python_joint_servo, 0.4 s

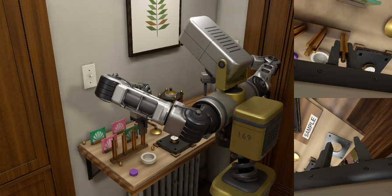R joints 138 83 -123 125 -77 99 -93, 319 -340 183, 0 0 -100, -71 -70 0, 48. L joints 112 27 -118 106 -75 69 -111, 412 92 96, 1 1 -100, -5 -100 -1, 15. Torso joints 417. Base. Camera -369 841 702, 66 -66 -37, -71 -70 -2
right.servo_j([2.410, 1.441, -2.151, 2.190, -1.346, 1.720, -1.615])
right.gripper.move(0.048)
left.servo_j([1.959, 0.469, -2.059, 1.856, -1.316, 1.198, -1.938])
left.gripper.move(0.015)
torso.move(0.417)
base.move(0.000, 0.000, 0.000)

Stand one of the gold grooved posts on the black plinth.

right.servo_j([2.411, 1.443, -2.150, 2.191, -1.346, 1.721, -1.615])
left.servo_j([1.989, 0.474, -2.044, 1.858, -1.284, 1.223, -1.946])
left.gripper.move(0.010)
